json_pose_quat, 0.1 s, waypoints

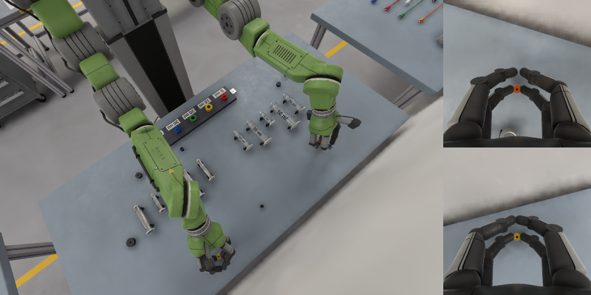R 791 -262 42, 62 -16 -77, -25 -97 0, 0, tips 18 -8 143, 18 5 142, -18 11 146, -18 -12 146. L 730 234 43, 41 11 -91, 26 -97 0, 2, tips 18 11 144, 18 -7 143, -18 -13 145, -18 13 145. Base. Camera 752 -165 675, -33 18 -93, 62 78 -7
{"right": {"position": [0.791, -0.262, 0.042], "rotation": [0.043, 0.932, -0.118, 0.339], "gripper": 0.000, "thumb": [0.018, -0.008, 0.143], "index": [0.018, 0.005, 0.142], "middle": [-0.018, 0.011, 0.146], "ring": [-0.018, -0.012, 0.146]}, "left": {"position": [0.730, 0.234, 0.043], "rotation": [0.028, -0.968, -0.128, -0.216], "gripper": 0.002, "thumb": [0.018, 0.011, 0.144], "index": [0.018, -0.007, 0.143], "middle": [-0.018, -0.013, 0.145], "ring": [-0.018, 0.013, 0.145]}, "base": [0.000, 0.000, 0.000]}

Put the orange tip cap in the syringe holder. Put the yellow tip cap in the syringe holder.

{"right": {"position": [0.761, -0.242, 0.057], "rotation": [0.032, 0.944, -0.080, 0.318], "gripper": 0.001, "index": [0.018, 0.004, 0.141], "middle": [-0.018, 0.000, 0.141], "ring": [-0.018, -0.001, 0.141]}, "left": {"position": [0.702, 0.198, 0.070], "rotation": [0.026, -0.968, -0.122, -0.218], "gripper": 0.000, "thumb": [0.018, 0.000, 0.138], "index": [0.018, 0.009, 0.134], "middle": [-0.018, 0.010, 0.134], "ring": [-0.018, -0.010, 0.134]}}
